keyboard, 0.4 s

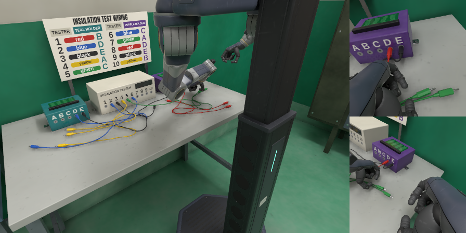R 318 368 1270, -22 91 -34, -84 0 54, 12, tips 18 28 106, 17 66 108, 6 43 74, -10 40 66, -21 39 59. L 125 511 1206, 24 91 33, 82 0 -58, 11, tips 17 -28 106, 18 -66 108, 7 -43 74, -10 -40 66, -21 -39 59. Base. Camera 532, -2 50 87, 100 3 0

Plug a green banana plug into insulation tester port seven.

R> x1 L> d6 f10 w19 e1
